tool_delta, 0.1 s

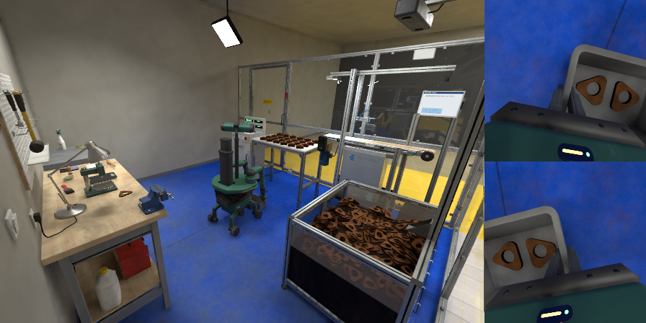R 310 1547 2589, 10 98 14, 76 2 -65, 13. L 92 1547 2774, 12 99 12, 76 -1 -65, 13. Base. Camera 1647, 0 33 94, 100 0 0

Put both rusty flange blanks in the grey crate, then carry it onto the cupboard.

R506500467498500500487 L506499467502500501487 B500500500
